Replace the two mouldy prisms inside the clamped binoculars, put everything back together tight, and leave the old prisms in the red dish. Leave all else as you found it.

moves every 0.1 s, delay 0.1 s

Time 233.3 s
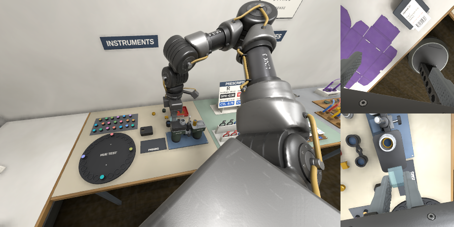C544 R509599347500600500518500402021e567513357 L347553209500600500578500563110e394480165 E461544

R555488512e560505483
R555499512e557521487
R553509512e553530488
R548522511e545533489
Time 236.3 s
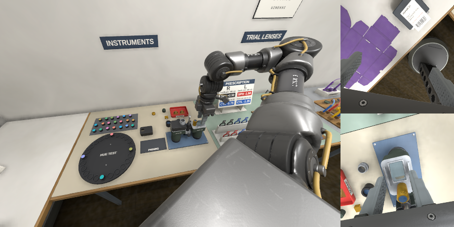C544 R540613355500600500517500401038e598531350 L346553209500600500578500563110e394480165 E461544

R466500528e463481516
R460513533e456485519
R459520534e454492519
R459525533e454505520
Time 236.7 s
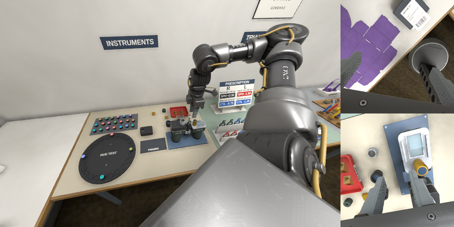C544 R527614366501600500517499401038e581525357 L347553209500600500578500562110e394480165 E461544

R460527532e456516520
R461530532
R462531532e459523515
R463533531501500501500e458525512
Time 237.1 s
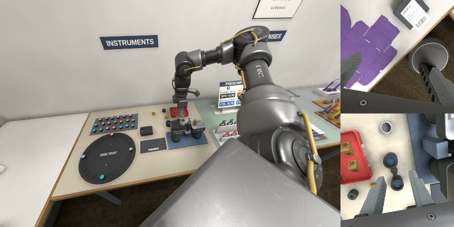C544 R511625379501600499517499401038e562532365 L346553209500600500578500563110e394480165 E461544

R464534529
R469531526
R474527522e469527505
R482522515
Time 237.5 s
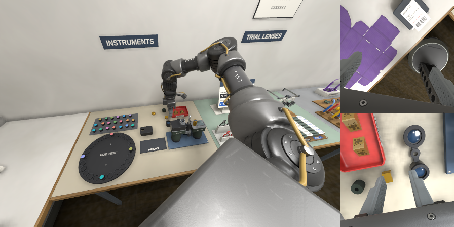C544 R497637390500600499517499401038e546542368 L347553209500600500578500563110e394480165 E461544

R490517509
R495509505
R498503502
hold
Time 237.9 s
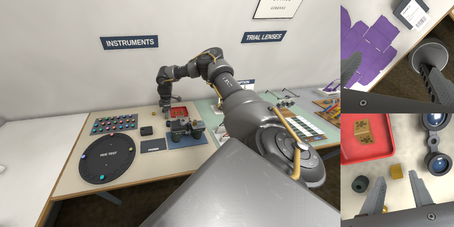C544 R493643394500600500517500401038e542547368 L347553209500600500578500562110e394480165 E461544

hold
hold
R501507500
R501513500
R501515499
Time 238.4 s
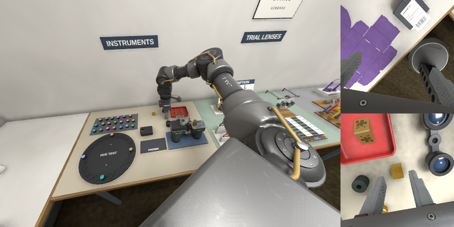C544 R493645394500600500517500401038e541548368 L347553209500600500578500563110e394480165 E461544

R500511500
R500507500
R500503500
hold
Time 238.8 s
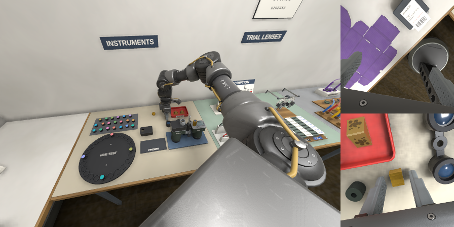C544 R493649394500600500517500401038e541550368 L347553209500600500578500563110e394480165 E461544

R500500500500500500462
hold
hold
hold
hold
